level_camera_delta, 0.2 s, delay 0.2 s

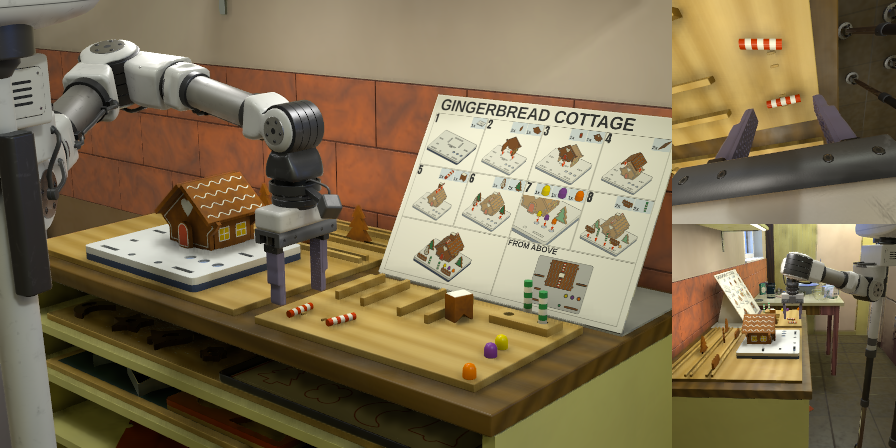R -63 461 1397, 0 100 1, -68 0 -74, 67. Base. Camera 1360, -1 26 97, 100 2 0

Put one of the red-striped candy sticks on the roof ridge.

R501520500500500500500
